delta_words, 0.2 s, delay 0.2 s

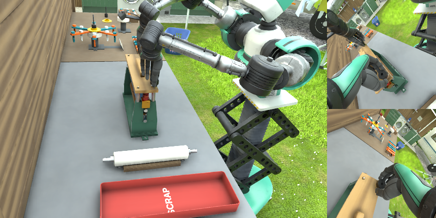R -68 425 1115, -1 100 0, -15 0 99, 27, tips 15 26 124, 21 68 125, 4 68 125, -13 68 122, -27 70 109. L 3 422 823, -1 100 0, -4 0 -100, 29, tips 15 -25 124, 21 -70 125, 4 -69 126, -12 -68 122, -28 -71 110. Base. Camera 664, 5 55 83, 100 -8 0

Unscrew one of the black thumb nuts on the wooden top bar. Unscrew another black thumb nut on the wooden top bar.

R right 2 ccw 16 close 18t501511497i500495499m500498499r500495499l500494500 L right 1 ccw 16 close 19t500490497i500505499m500503498r500504500l500505500 B500500500
